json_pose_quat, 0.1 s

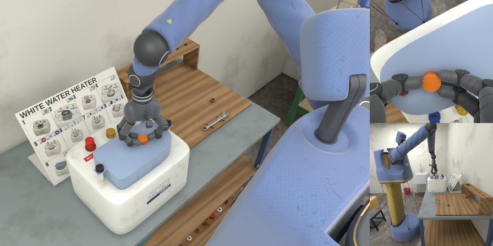R 546 62 266, 0 1 -100, 44 90 1, 23, tips 0 -25 158, 15 20 159, -15 21 160. Base. Camera -84 528 1113, 50 -52 -70, -67 -74 7
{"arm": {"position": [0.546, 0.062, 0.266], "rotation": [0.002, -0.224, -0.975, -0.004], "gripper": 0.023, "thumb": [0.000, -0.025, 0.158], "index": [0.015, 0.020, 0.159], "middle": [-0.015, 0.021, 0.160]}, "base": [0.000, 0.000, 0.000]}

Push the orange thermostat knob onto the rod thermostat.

{"arm": {"position": [0.545, 0.062, 0.265], "rotation": [0.002, -0.224, -0.975, -0.003], "gripper": 0.021, "thumb": [0.000, -0.026, 0.158], "index": [0.015, 0.021, 0.159], "middle": [-0.015, 0.022, 0.160]}}
